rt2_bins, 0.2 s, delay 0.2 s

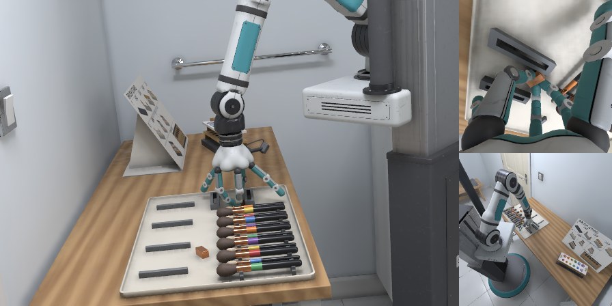R 250 399 22, 0 0 -100, -37 93 0, 11, tips 0 -14 145, 110 -36 132, 7 12 145, -6 11 145, -110 -36 132. Base. Camera -885 1477 571, 70 -66 -26, -70 -71 -10

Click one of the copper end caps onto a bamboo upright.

0 131 127 139 128 128 126 230 128 128 128 125 129 130 128 128 128 128 128 128 131 129 130 128 128 128
